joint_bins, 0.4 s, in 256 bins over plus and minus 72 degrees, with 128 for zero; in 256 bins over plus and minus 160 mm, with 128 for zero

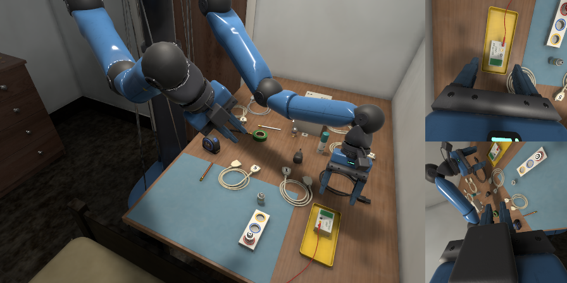R joints -26 65 58 40 -108 22, 617 195 343, -14 61 -78, 32 -72 -62, 17. L joints 33 44 63 20 -99 116, 643 496 116, 30 -20 -93, -58 -81 -1, 70. Torso joints 616. Base. Camera 1064 88 692, -77 9 -64, 12 99 0

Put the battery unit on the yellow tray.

128 128 128 128 128 128 46 129 129 135 129 121 130 189 128 128 128 128
